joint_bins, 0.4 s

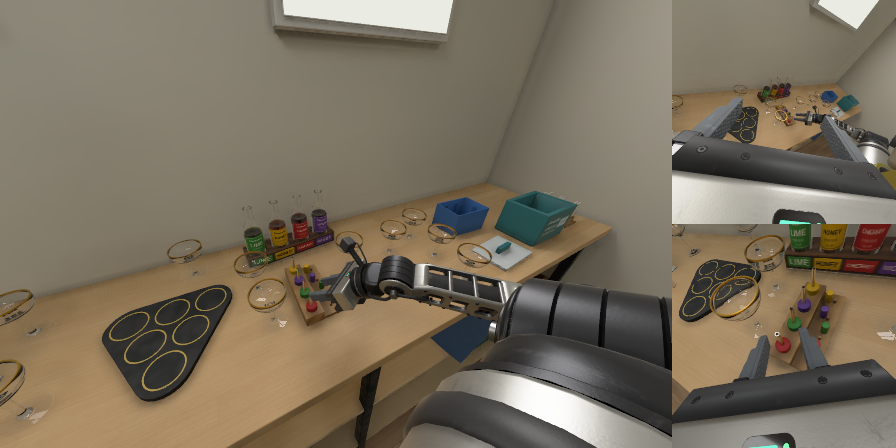R joints -26 57 4 130 -142 39 17, 413 -283 104, 76 28 -59, 34 -94 0, 41. L joints 116 84 -60 112 -45 68 3, 343 237 568, 52 -78 -33, -78 -60 19, 110. Torso joints 482. Base. Head -42 32. Camera 107 -60 527, 63 -56 -53, -67 -75 0

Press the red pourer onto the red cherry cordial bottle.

118 132 126 125 134 113 117 96 128 128 128 128 128 128 128 255 128 128 128 128 128 128
